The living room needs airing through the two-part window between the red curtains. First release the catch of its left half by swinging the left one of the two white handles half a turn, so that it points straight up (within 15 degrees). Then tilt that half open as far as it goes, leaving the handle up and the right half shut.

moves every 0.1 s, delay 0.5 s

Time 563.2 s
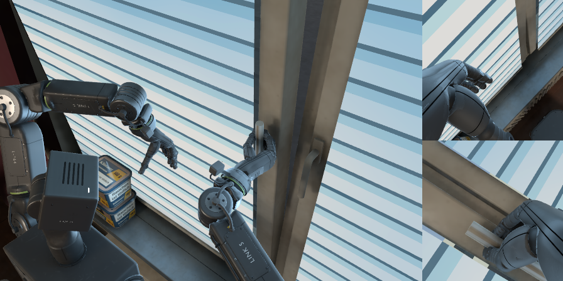C540 R524624412501474597600495498000t512535603i516545604m504541603r490542601l477552592e532667310 L465664426483592465426465443081t513510603i518411604m503411605r489410602l476412586e381624441

Rt505527485i498486494l500497499
hold
Rt502515494i499493497m500498499r500499500l500499500
R502498490t500500499i500499500m500499500r500500501l500501500
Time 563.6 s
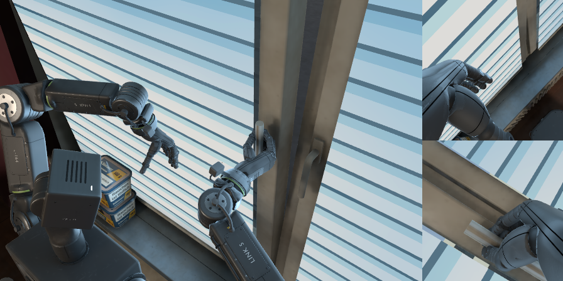C540 R524625412501474597600495498000t513535602i519546604m504541603r489542601l477552592e532667309 L465664426483592465426465443081t513510603i518411604m503411605r489410602l476412586e380623440

Rt500499500i500501500m500501500r500501500
R502498491500501501500t500499500i500501500m500502500r500502499l500502500
Rt501500499i500501499m500503499r500503500l500503500
R501499492t501501499i500502499m500502499r500503500l500504500
R500499489500500500500t501494500i500509500m500511500r499511500l500508500
R500500484t501485500i500516500m500517500r500519499l501510500
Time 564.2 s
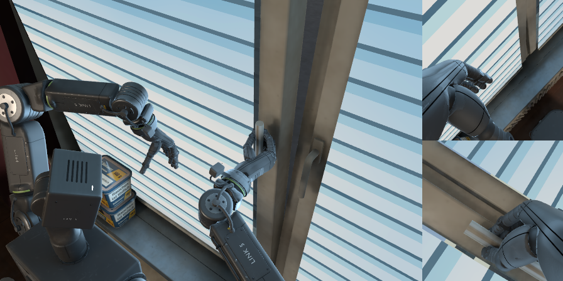C540 R524625412501474597600494498000t512533603i519547605m504542604r489543602l477552592e532668309 L465664426483592465426465443081t513510603i518411604m503411605r489410602l476412586e380623440

R500499476t502477500i499522500m500522499r500522499l500512500
R500499470t501475499i499519500m500521500r501521499l500516499
R499499465t500480500i499517500m500519500r501516500l500517497
R498500460t499485501i500513501m500517501r501516501l500516495
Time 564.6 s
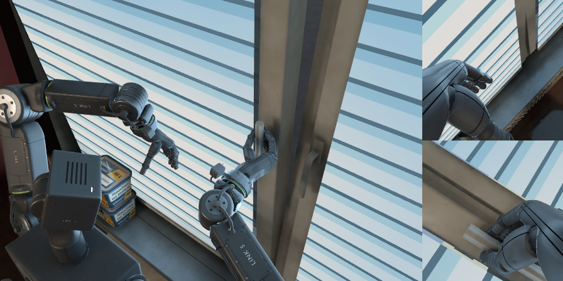C540 R525624411502474597600495497008t512528604i519550605m504547604r489547602l477556592e532668309 L465663425483592466426465443081t513510603i518411604m503411605r489410602l476412586e381623441

R498500455t500489500i500512500m500516501r500513501 L498500501
R498499451t500492499l500507496
R498499453i500505499r500506500l500504498
R498499459l500503498
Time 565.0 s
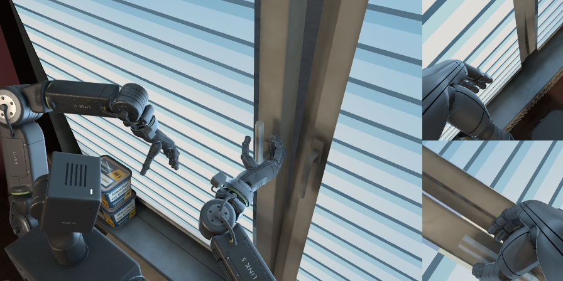C540 R525624402501474596600495497055t513505604i518573605m504571604r489572601l476573592e530673302 L465663424483592466426465443081t513510603i518411604m503411605r489410602l476412586e381624441

R498499471
hold
hold
hold
